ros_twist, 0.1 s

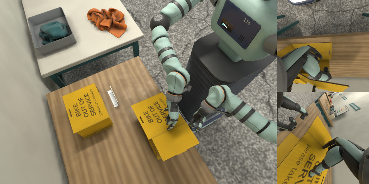R 503 170 182, 32 -5 -95, 38 92 8, 56, tips 13 -11 103, 13 79 106, 5 37 63. L 416 259 135, 83 54 -16, -10 41 91, 21, tips 13 -16 90, 14 -63 91, 5 -37 63. Base. Camera 695 335 924, -17 -42 -89, -89 46 -5

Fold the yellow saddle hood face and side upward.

right_twist: {linear: {x: 0.000, y: 0.000, z: 0.000}, angular: {x: 0.00, y: 0.00, z: 0.00}}
right_gripper: {position: 0.056}
right_thumb: {thumb_x: 0.000, thumb_y: 0.000, thumb_z: 0.000}
right_index: {index_x: 0.000, index_y: 0.000, index_z: 0.000}
right_middle: {middle_x: 0.000, middle_y: 0.000, middle_z: 0.000}
left_twist: {linear: {x: 0.011, y: 0.025, z: 0.054}, angular: {x: 0.68, y: -0.13, z: -0.05}}
left_gripper: {position: 0.022}
left_thumb: {thumb_x: 0.000, thumb_y: 0.000, thumb_z: 0.000}
left_index: {index_x: 0.000, index_y: 0.000, index_z: 0.000}
left_middle: {middle_x: 0.000, middle_y: 0.000, middle_z: 0.000}
cmd_vel: {linear: {x: 0.000, y: 0.000}, angular: {z: 0.00}}
